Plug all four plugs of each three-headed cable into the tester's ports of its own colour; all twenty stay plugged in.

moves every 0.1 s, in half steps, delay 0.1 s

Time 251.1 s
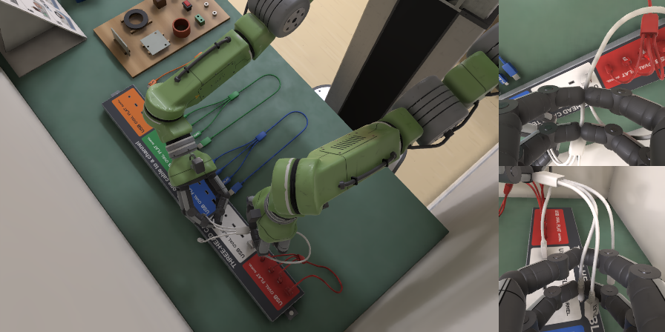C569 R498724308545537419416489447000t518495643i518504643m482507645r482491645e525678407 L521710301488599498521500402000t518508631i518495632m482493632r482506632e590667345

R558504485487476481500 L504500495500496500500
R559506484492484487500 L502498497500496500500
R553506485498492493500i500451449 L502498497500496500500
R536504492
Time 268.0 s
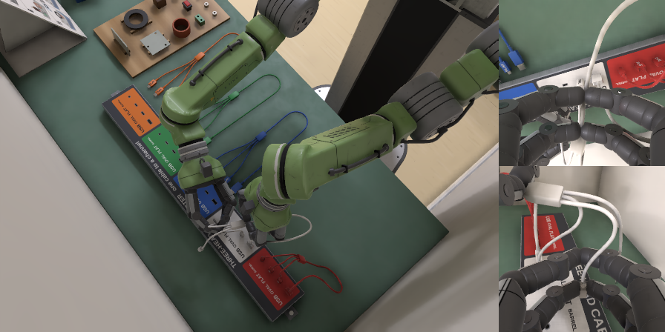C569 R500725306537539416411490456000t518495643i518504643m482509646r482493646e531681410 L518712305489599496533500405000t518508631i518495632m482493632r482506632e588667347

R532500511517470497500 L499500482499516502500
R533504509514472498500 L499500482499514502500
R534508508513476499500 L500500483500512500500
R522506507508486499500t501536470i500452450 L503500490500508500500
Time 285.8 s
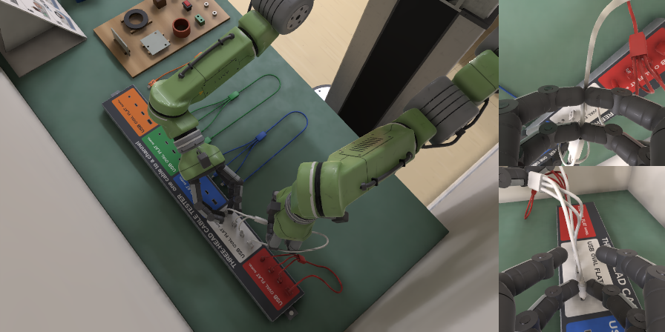C569 R503726314548542423415502447025t518480647i518521647m482510647r482490647e529680412 L529713303488599501490500400000t518508631i518495632m482493632r482506632e597670347

R502504501
R502502501
R502504501
hold
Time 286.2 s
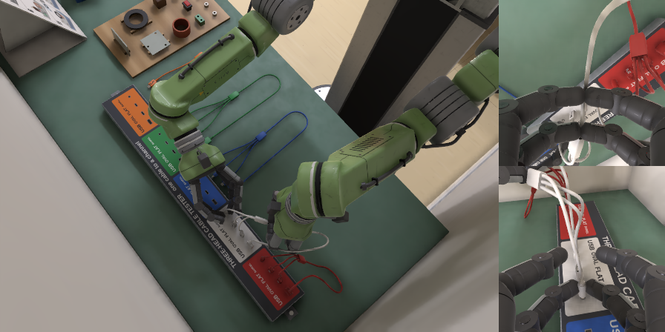C569 R503727314548542423415502448025t518480647i518521647m482510647r482490647e529680411 L530713303488599501490500400000t518508631i518495632m482493632r482506632e597670347

hold
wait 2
R503502502
hold
hold
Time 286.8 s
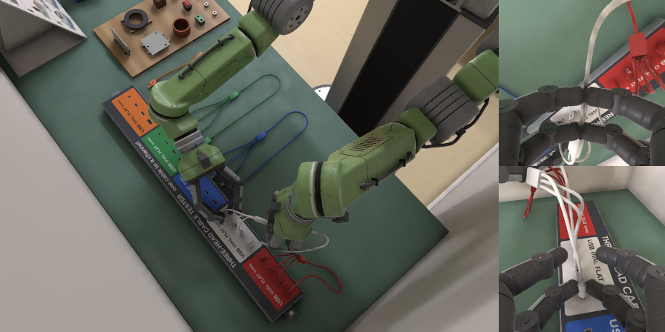C569 R503727314548542423415502448025t518480647i518521647m482510647r482490647e529680411 L530713303488599501490500400000t518508631i518495632m482493632r482506632e597670347

hold
Rt500509500i500490500m500497499r500503499
Rm500495498r500505498
Rm500493498r500507498
Rm500491497r500509497
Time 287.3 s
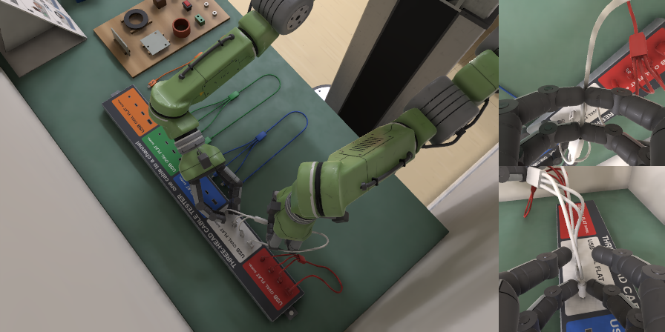C569 R503727314548542423415502448010t518487647i518513647m482510647r482489647e529680412 L529713303488599501490500400000t518508631i518495632m482493632r482506632e597670347

Rm500489496r500511496
Rm500487495r500514494
hold
hold
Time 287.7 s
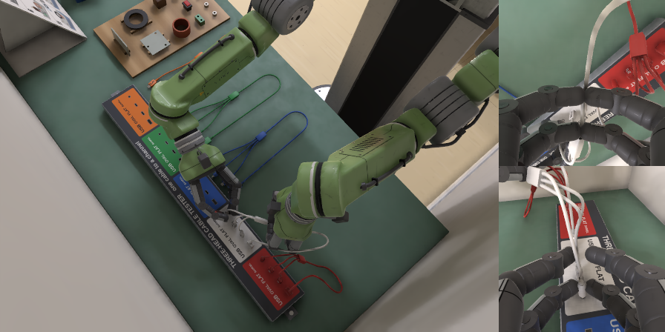C569 R503727314548542423415502448007t518489647i518511647m482510647r482490647e529680412 L530713303488599501490500400000t518508631i518495632m482493632r482506632e597670347

hold
R502502501t500505500i500495500m500498499r500502499
hold
Rt500505500i500494500
Rt500504498i500493497m500490496r500510496
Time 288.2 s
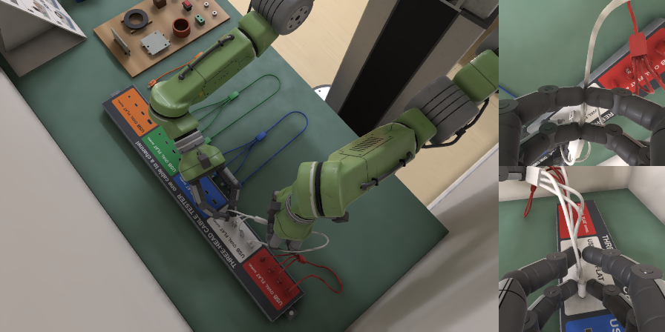C569 R503728314548542423415502448000t518493647i518507647m482511648r482489648e529680411 L529713303488599501490500400000t518508631i518495632m482493632r482506632e597670347

Rt500519490i500473484m500469483r500531483
Rt500533476i500456462m500451461r500549461
Rt500540464i500449444m500444441r500556441
hold
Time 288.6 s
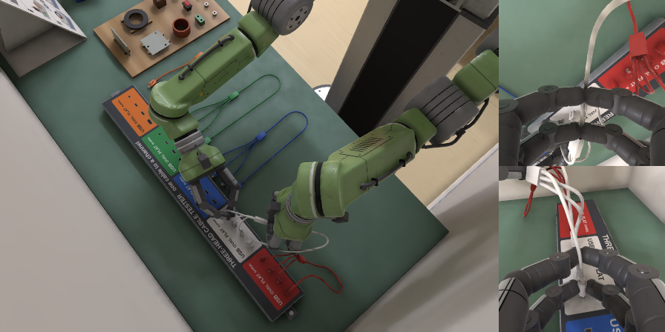C569 R503728314548542423415502448000t518496645i518505645m482509647r482492647e529680411 L529713303488599501490500400000t518508631i518495632m482493632r482506632e597670347

Rt500538466
Rr500554443
Rt500537468
R503500502
R503502502
R503506502
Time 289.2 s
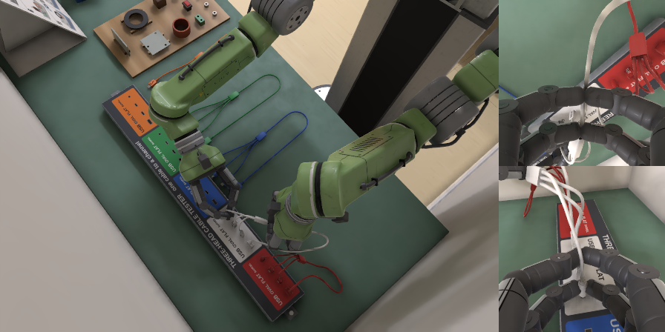C569 R504728314548542423415502448000t518497644i518505645m482509647r482492646e529680411 L529713303488599501490500400000t518508631i518495632m482493632r482506632e597670347

R503510502
R504512505
R504514505
R505516504
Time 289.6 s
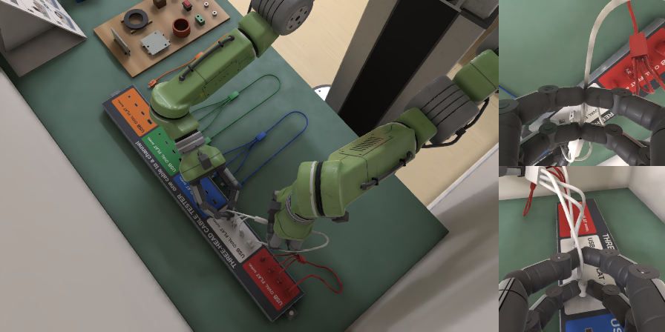C569 R504729314548541423415501448000t518497644i518505645m482509647r482492646e529680411 L530713303488599501490500400000t518508631i518495632m482493632r482506632e597670347

R505518504
R505514504
hold
R505512504 Lm500513492r500488492
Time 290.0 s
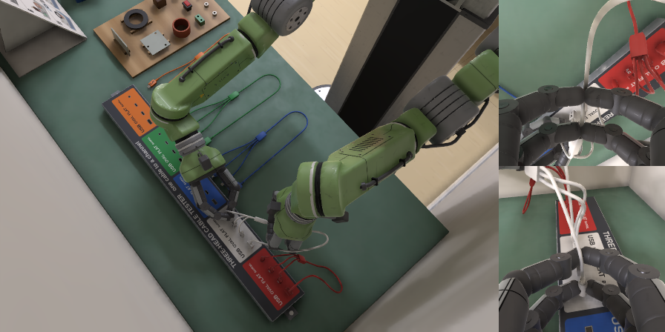C569 R504730314548541423415501448000t518497644i518505645m482509647r482492646e529681411 L530713303488599501490500400000t518508631i518495632m482493632r482506632e597670347

Li500512492
Lr500487492
Lt500491494i500513491m500514491r500487491
hold
R503508502 Li500514491m500515490r500486491
R502504501 Lt500490494i500514490r500486490
R502502501 Lm500516490r500485490
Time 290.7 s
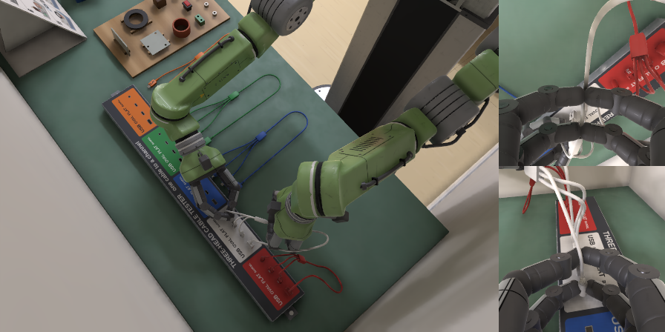C569 R504730314548541423415501447000t518497644i518505645m482509646r482492646e529680411 L530713303488599501490500400000t518508631i518495632m482493632r482506632e597670347

R502502501
hold
Lt500492495i500512492m500514491r500488492
Lt500493495i500511493m500512492r500489493
Rt500506495i500474482m500469479r500529480
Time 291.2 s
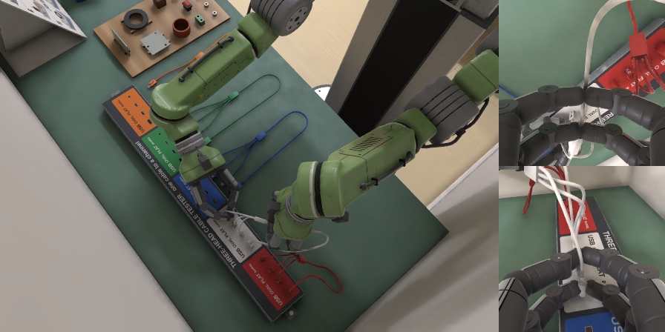C569 R504730314548542423415502447000t518497644i518505645m482509646r482492646e529680411 L530713303488599501490500400000t518508631i518495632m482493632r482506632e597670347

Rt500469504i500516503m500507498r500491498
R502502501t500468503i500522505m500511498r500489498
Rt500466502i500525507m500511498r500489498
Rt500479499i500524504m500515499r500485499
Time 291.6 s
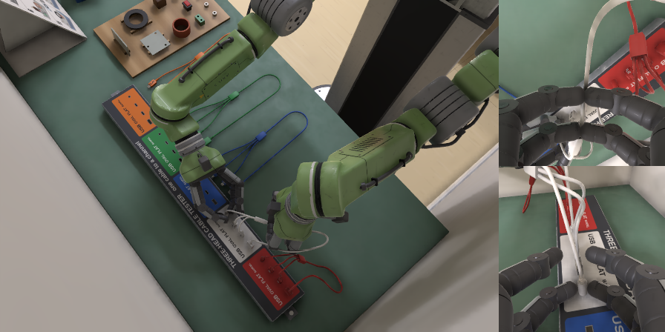C569 R504730314548542423415502447040t518465648i518521649m482517644r482483644e529680411 L529713303488599501490500400000t518508631i518495632m482492632r482506632e597670347

Ri500522500m500514501r500486501
Ri500520499m500509503r500491503
Ri500520498m500503503r500497503
Ri500518497
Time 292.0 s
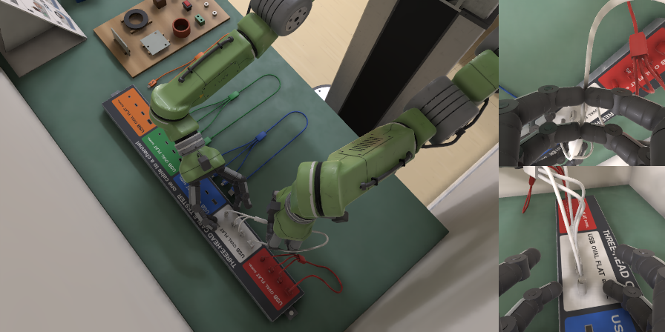C569 R504730314548542423415502448075t518454647i518545650m482529646r482471646e529680411 L529713303488599501490500400000t518508631i518495632m482492632r482506632e597670347

Ri500513497
Rm500499500
hold
hold
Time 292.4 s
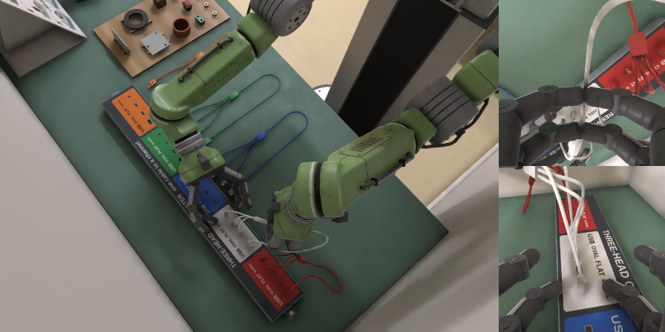C569 R503730314548542423415502448087t518454647i518557647m482528647r482472647e529680411 L529713303488599501490500400000t518508631i518495632m482492632r482506632e597670347

R488486526
R473472550 L503500502500498500500
R470460567498498506500 L501504513500484500500
R478458573494494511500 L498508526499470502500
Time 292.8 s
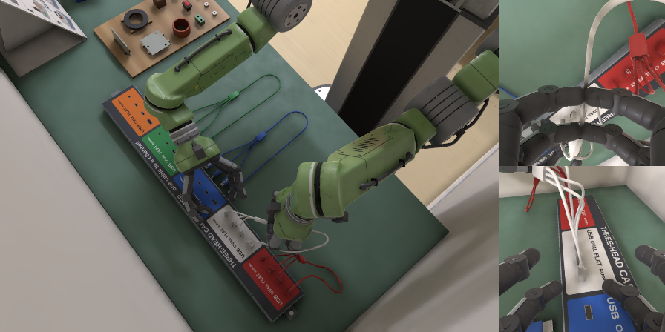C569 R499726322548542423415500447088t518454647i518557647m482528647r482472647e529680415 L529714304488599501494500400000t518508631i518495632m482492632r482506632e597671348

R500464567490490520500 L501512533499464502500
R520470550488486526500e532496531 L505518534500466500500e505516514
R534478538489484529500 L518528523
R535482530489484529500 L531534513
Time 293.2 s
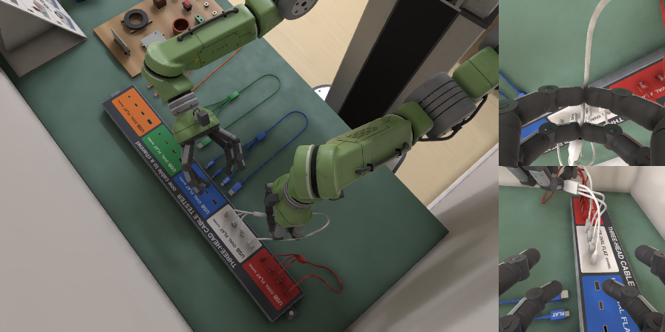C569 R501719334547544424421482441088t518454647i518557647m482528647r482472647e536679423 L530717310488599498516500401000t518508631i518495632m482492632r482506632e600675353

R523490519491488518500 L526528505500502500500
L512510501
R502498501
hold
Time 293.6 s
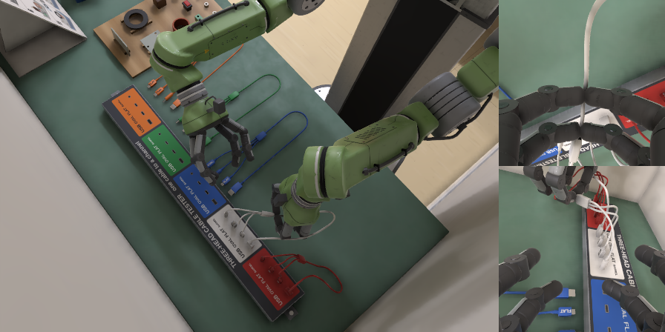C569 R504718336547545424426474438088t518454647i518557647m482528647r482472647e539680425 L533721311488599498515500401000t518508631i518495632m482492632r482506631e603677354

hold
hold
Li500510493r500490493
Lt500500497i500501496m500503495r500499496
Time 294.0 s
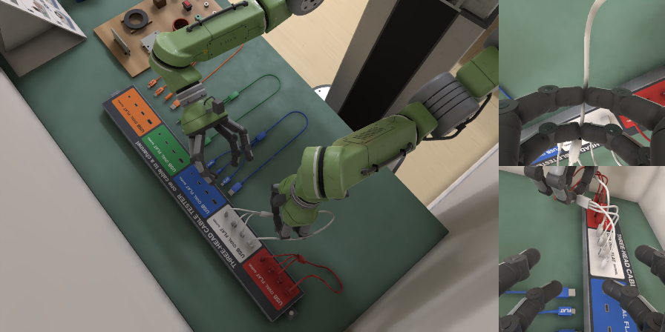C569 R504718336547545424426474438088t518454647i518557647m482528647r482472647e539680425 L533721311488599498515500401000t518508631i518495632m482492632r482506631e603677354

Lt500511499i500487499m500490498r500512499
Lt500517500i500479500m500482499r500519500
Lt500517501i500480501m500480501r500520501
Lt500509501m500488501r500512501
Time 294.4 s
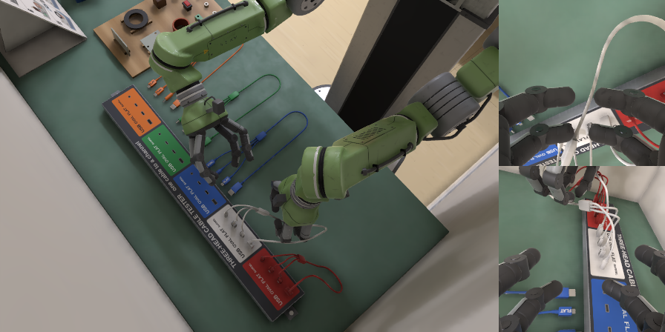C569 R504718336547545424426474438088t518454647i518557647m482528647r482472647e539680425 L533721311488599498515500401028t518523631i518479631m482479631r482521631e603677354

Lt500503500r500505500
Lt500506503i500506498m500506498r500494498
Lt500499501i500515494m500515494r500485494
Lt500489494i500525490m500525490r500475490
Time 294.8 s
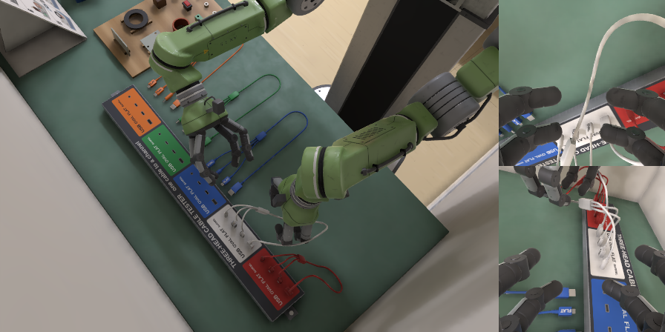C569 R504718336547545424426474438088t518454647i518557647m482528647r482472647e539680425 L533721311488599498515500401033t518529633i518480629m482479629r482520629e603677354

L503492500t500486492i500522491m500522491r500478491
L502472501t500491494i500513496m500512496r500488496
L502454501t500498500i500503502m500504501r500496501
L503446502t500504505i500487509m500492506r500508506
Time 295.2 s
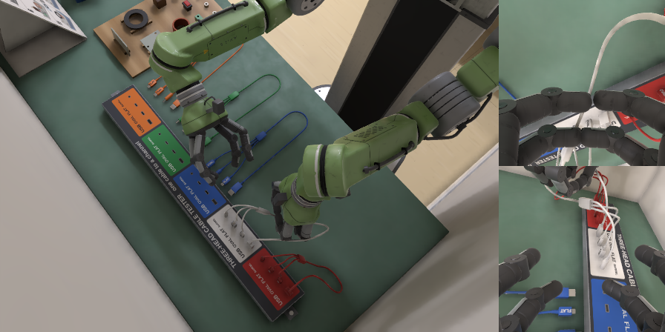C569 R504718336547545424426474438088t518454647i518557647m482528647r482472647e539680425 L533716311488599498515500401000t518516626i518500622m482493625r482506625e602675354

L504452501t500508506i500477508m500484505r500517505
L503470500t500510504i500477506m500481504r500519504
Lt500507502
Lm500493500
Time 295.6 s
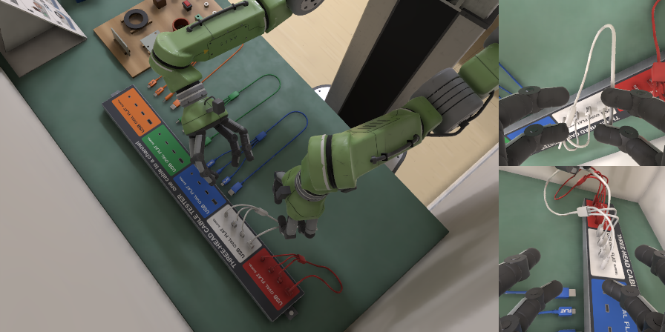C569 R504718336547545424426474438088t518454647i518557647m482528647r482472647e539680425 L533710311488599498515500401032t518526631i518477631m482477631r482523631e601673353

hold
hold
L503498502t500499499
hold
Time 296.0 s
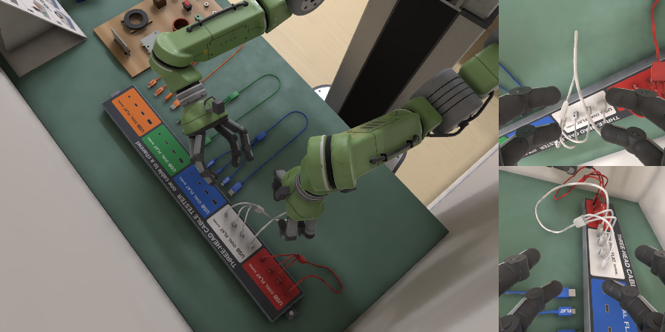C569 R504718336547545424426474438088t518454647i518557647m482528647r482472647e539680425 L533710311488599498515500401036t518527632i518475631m482474630r482526631e601673353

hold
hold
L519506521502486497500
L537514544504470495500
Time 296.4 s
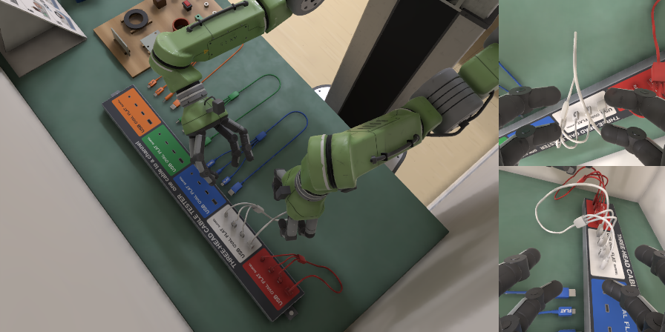C569 R504718336547545424426474438088t518454647i518557647m482528647r482472647e539680425 L534710312489599498518500402035t518526631i518475631m482474630r482526631e602673354

L547520557503462492500
L546518556503462492500
L546520556504462491500
L544520555504462491500
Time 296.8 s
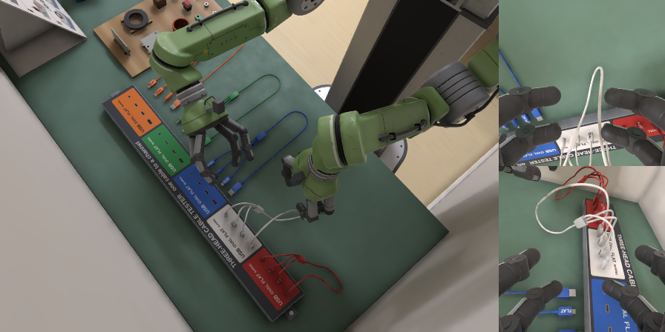C569 R504718336547545424426474438088t518454647i518557647m482528647r482472647e539680425 L543714323494600498544501410035t518526631i518475631m482474630r482526631e610678361

L542520554504462491500
L540518550505464494500
L528512533504478495500
L512504514502492497500
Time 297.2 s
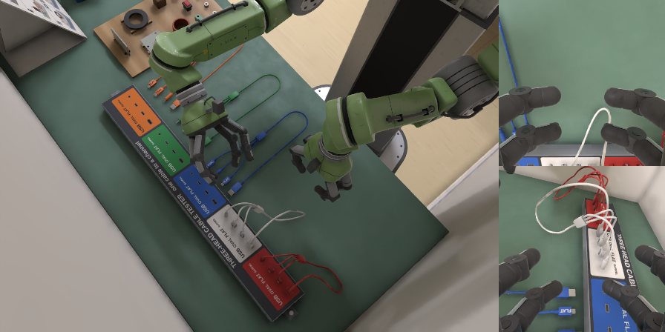C569 R504718336547545424426474438088t518454647i518557647m482528647r482472647e539680424 L551718333499600500564500423035t518526631i518475631m482474630r482526631e616681367

hold
hold
hold
hold
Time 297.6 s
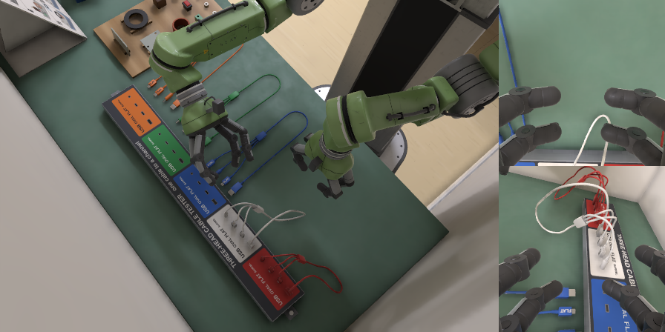C569 R504718336547545424426474438088t518454647i518557647m482528647r482472647e539680424 L551718333500600500564500423035t518526631i518475631m482474630r482526631e616680366

B499496500
B497485500
B493470500
B490458500
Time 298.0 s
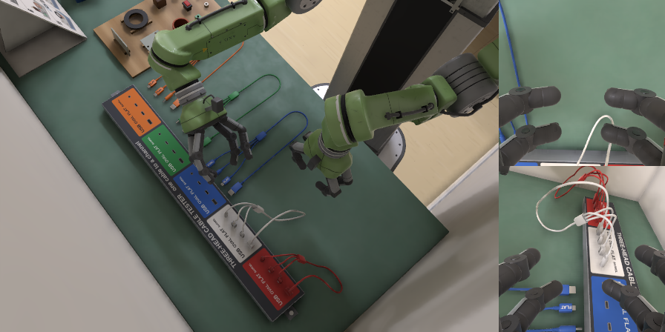C569 R501718339547546425426474438088t518454647i518557647m482528647r482472647e535680429 L548718336499600501564501423035t518526631i518475631m482474630r482526631e612680371

B488451499
B489449499
B490455500
B493467500
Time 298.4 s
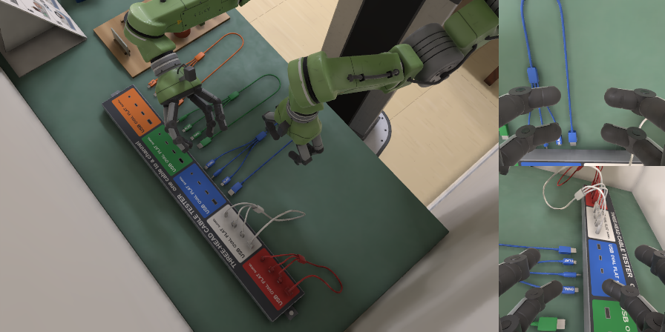C569 R486718357547545424426474438088t518454647i518557647m482528647r482472647e522680445 L533717354500600500564500423035t518526631i518475631m482474630r482526631e599680386

B496484500
hold
hold
hold
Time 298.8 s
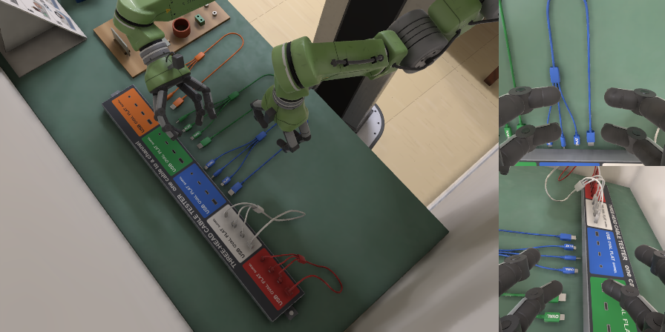C569 R484718359547546424426474438088t518454647i518557647m482528647r482472647e519680448 L532718356500600500564500423035t518526631i518475631m482474630r482526631e596680390

hold
hold
hold
hold
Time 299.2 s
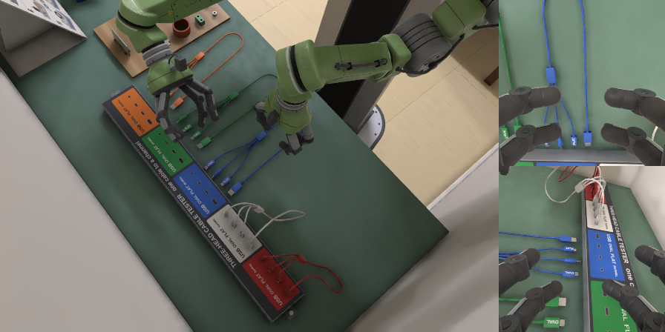C569 R484718360547545424426474438088t518454647i518557647m482528647r482472647e519680448 L531718357500600500564500423035t518526631i518475631m482474630r482526631e596680390

hold
hold
Re498498499 L500538490500498500500t500496500i500504500m500504500r500496500e500514497
L493574482500494500500t500495500i500505500m500505500r500495500
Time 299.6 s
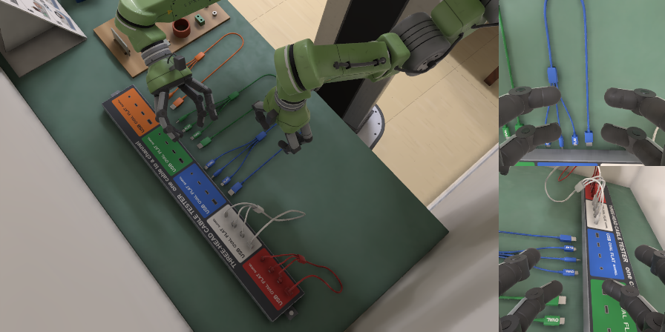C569 R484718359547545424426474438088t518454647i518557647m482528647r482472647e519680448 L531720356500600500564500423034t518525631i518475631m482475630r482525631e596681390

L490594480500492500500i500505500r500495500
L490586480499492502500t500497500i500504500m500504500r500496500
L495572486t500498500i500502500
L498558493t500499499i500505498m500505499r500495498
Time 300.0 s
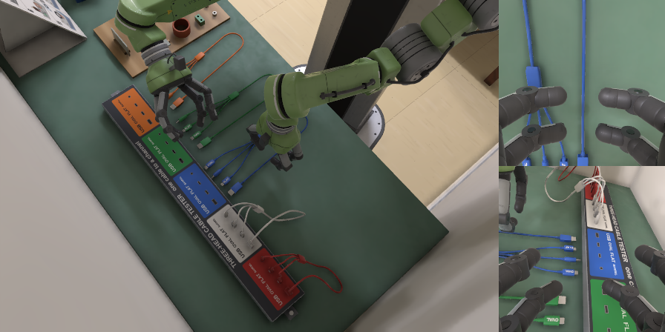C569 R484718359547545424426474438088t518454647i518557647m482528647r482472647e519680448 L529738352501600500568500426024t518520631i518480631m482480630r482520631e595688388

L500544497t500501500i500501500m500501500r500499500
L501534498499498502500t500498499i500505498m500505498r500495498
L503518500t500499501i500498501m500499501r500502501
hold
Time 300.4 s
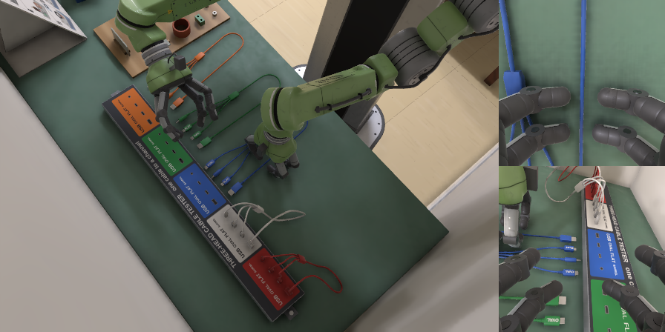C569 R484718359547545424426474438088t518454647i518557647m482528647r482472647e519680448 L529746351500600500568500427019t518519630i518484630m482483629r482517630e596690389

hold
hold
Rt500503500i500497500m500502500r500498500 L502500501t500497500i500503500m500503500r500497500
Rt500509500i500492500 Lt500495500i500505500m500505500r500495500
Rt500512500i500488500
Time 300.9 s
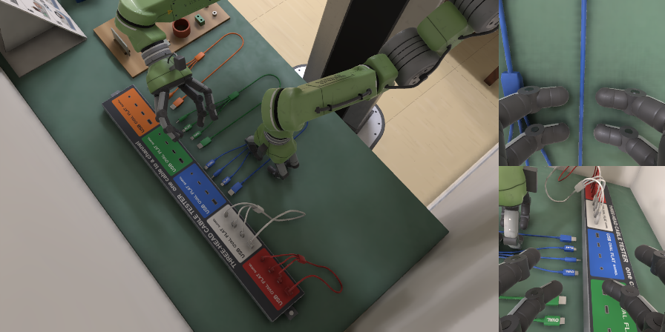C569 R484718359547545424426474438085t518455647i518556647m482528647r482472647e519680448 L529745351500600500568500427019t518517631i518482631m482483631r482518631e596690389

Rt500512500i500488500 Lt500496500i500505500m500505500r500495500
Rt500505500i500488500 Li500505500m500505500r500495500
Rt500505500i500488500 Lt500497500i500505500m500505500r500495500
Ri500488500 Lt500497500i500505500m500505500r500495500
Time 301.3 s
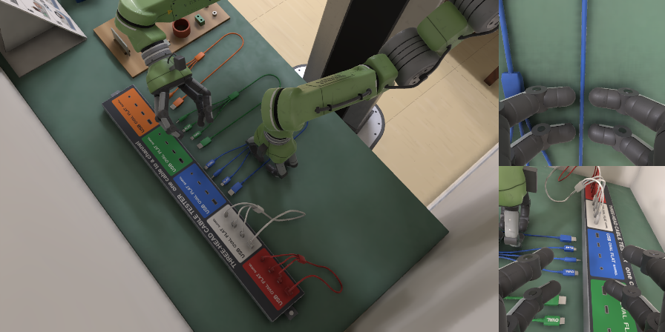C569 R484718359547545424426474438059t518467647i518542647m482530647r482470647e519680448 L529745351500600500568500427008t518512630i518488630m482489631r482512631e596690389

Rt500501500i500499500m500498500r500501500 Lt500496500i500505500m500505500r500495500
Rt500511497i500487497m500484495r500516496 Lt500496500i500505500m500505500r500495500
Rt500501500i500495500m500500499r500499500 Lt500496500i500504500r500495500
Rm500503500r500497500 Lt500496500i500505500m500505500r500495500
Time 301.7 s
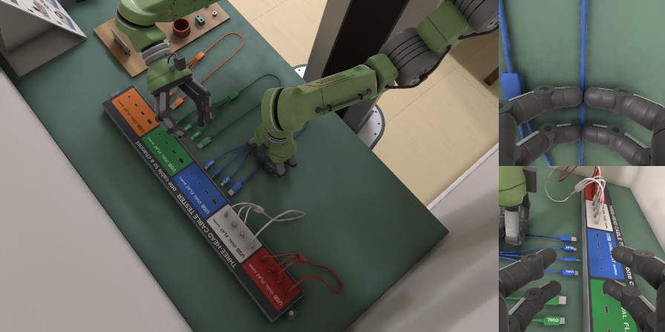C569 R484718359547545424426474438042t518474645i518532646m482522645r482477645e519680448 L529745351500600500568500427000t518508631i518494631m482493631r482507631e596690389

Rr500492502 Lt500496500i500505500m500506500r500494500
Lt500495499i500506499m500501499r500499499
Lt500496497i500505496m500506496r500494496
Lt500491493i500513490m500514490r500486490
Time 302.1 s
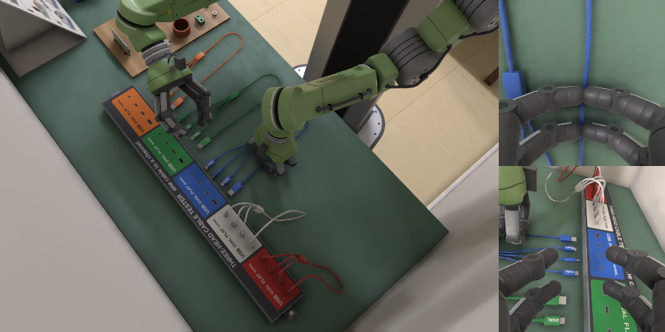C569 R484718360547545424426474438043t518471647i518530647m482529646r482471647e519680448 L529745351500600500568500427000t518507632i518494632m482493632r482507632e596690389

Lt500486490i500520485m500521485r500479485
R504498498 L502498501t500485489i500522484m500523483r500477483
R523496482496494502500 L503476500502500501500
R543496465491488506500 L505450496502498504500
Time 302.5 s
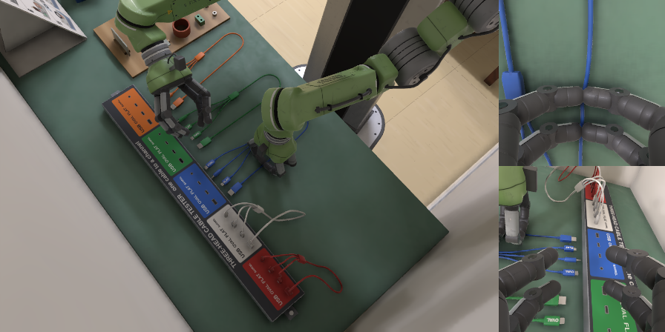C569 R484718359547545424426474438043t518471647i518530647m482529646r482470647e519680447 L529745351500600500568500427000t518507632i518495632m482493632r482507632e596690389

R553496455490486507500 L512432487502494514500
R554496453490486507500 L520430480503490522500
R555496456488484506500 L526432475505486526500
R555496456488484506500 L526434472507486528500
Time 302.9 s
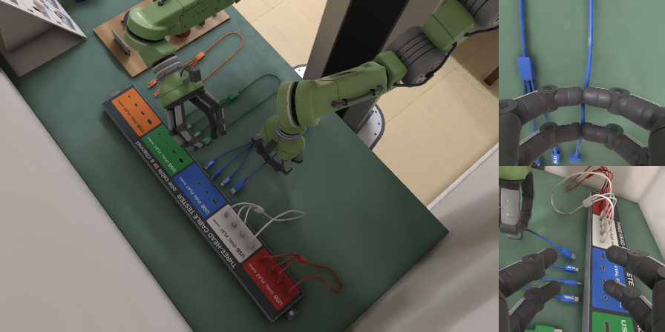C569 R495718350553542426434466433043t518471647i518530647m482529646r482470647e521681445 L531731348489599502571509431000t518507632i518495632m482493632r482507632e601689389

R553496455488486506500 L524436471506486529500
R549496457491488506500 L523440472507486528500
R532498474492492504500 L515460483504490518500
R512498491496496502500
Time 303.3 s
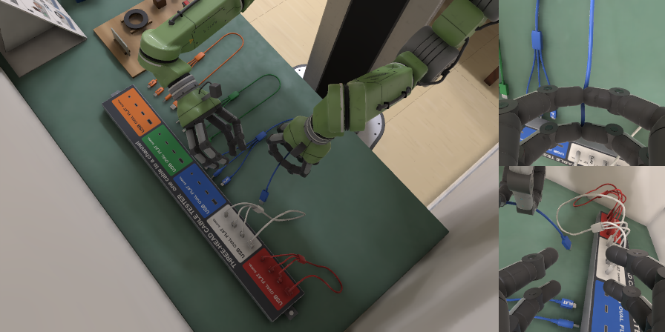C569 R505717341559539429442458430043t518471647i518530647m482529646r482470647e521682441 L535719342469595504574527439000t518507632i518495632m482493632r482507632e606689390

hold
hold
R500498503 L502500501
hold
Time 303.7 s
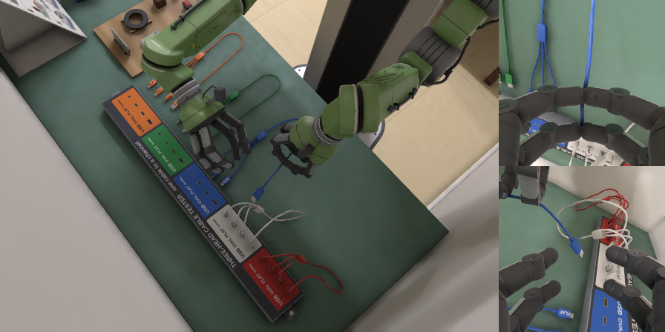C569 R506717340559538429443458430043t518471647i518530647m482529646r482470647e521682441 L535718342468595504574528439000t518507632i518495632m482493632r482507632e606689390

hold
hold
hold
hold
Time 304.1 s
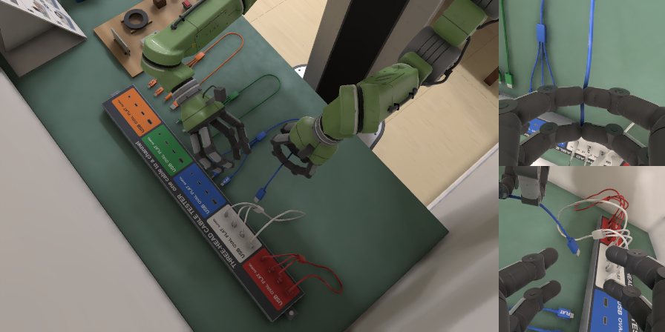C569 R506717340559539429443458430043t518471647i518530647m482529646r482470647e521682441 L535718342468595504574528439000t518507632i518495632m482493632r482507632e606689390

hold
hold
hold
hold
